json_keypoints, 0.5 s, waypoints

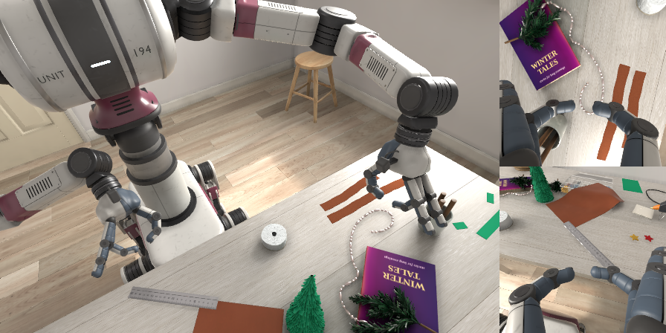R 363 -86 820, 81 14 -57, 26 -96 13, 22, tips 0 -20 129, 23 101 131, 0 19 131, -23 101 131. L 581 421 847, 16 -28 -95, -99 -8 -14, 23, tips 0 23 129, 23 -100 131, 0 -18 130, -23 -100 131. Camera 790 14 1351, -67 29 -69, 49 87 -11
{"right": {"points": [266.3, -102.9, 888.1, 358.0, -65.8, 817.0, 368.8, -105.6, 822.2], "thumb": [0.0, -20.5, 129.1], "index": [23.0, 101.0, 130.6], "middle": [0.0, 18.7, 130.7], "ring": [-23.0, 101.1, 130.6]}, "left": {"points": [562.7, 454.6, 960.7, 560.1, 419.1, 844.1, 602.5, 422.3, 850.1], "thumb": [0.0, 22.8, 128.7], "index": [23.0, -100.5, 131.2], "middle": [0.0, -17.9, 130.0], "ring": [-23.0, -100.5, 131.2]}}

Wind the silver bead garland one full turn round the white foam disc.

{"right": {"points": [266.3, -102.9, 888.0, 358.0, -65.9, 816.9, 368.7, -105.4, 822.2], "thumb": [0.0, -20.4, 129.2], "index": [23.0, 103.4, 128.1], "middle": [0.0, 19.3, 131.1], "ring": [-23.0, 103.4, 128.1]}, "left": {"points": [585.0, 437.5, 906.0, 574.8, 415.0, 786.6, 617.0, 415.0, 790.6], "thumb": [0.0, 21.3, 128.9], "index": [23.0, -102.8, 128.8], "middle": [0.0, -19.4, 130.4], "ring": [-23.0, -102.8, 128.8]}}
